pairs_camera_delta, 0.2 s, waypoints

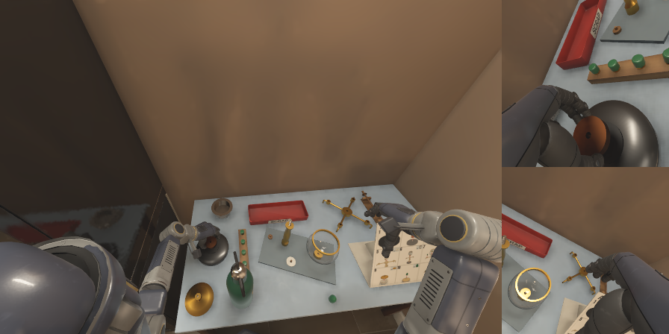R 352 181 517, 0 73 68, 11 -68 73, 96, tips 15 -12 123, 21 106 124, 4 106 125, -13 107 122, -28 104 102. L -185 343 849, 0 73 69, -72 47 -50, 47, tips 15 -15 124, 24 -77 125, 6 -76 126, -10 -43 56, -22 -41 51. Base. Head 18 43. Camera 908, 0 -73 -68

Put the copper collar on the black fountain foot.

R: position x=+0 y=+0 z=+0 index index_x=+0 index_y=+0 index_z=+0 ring ring_x=+0 ring_y=+0 ring_z=+0 | L: position x=+0 y=+2 z=+2 grip=-15 thumb thumb_x=+1 thumb_y=-22 thumb_z=-4 index index_x=-1 index_y=+10 index_z=-1 middle middle_x=+0 middle_y=+11 middle_z=-3 ring ring_x=+0 ring_y=+0 ring_z=+0 little little_x=+0 little_y=+0 little_z=+0 | base forward=+0 left=+0 turn_left=+0.0
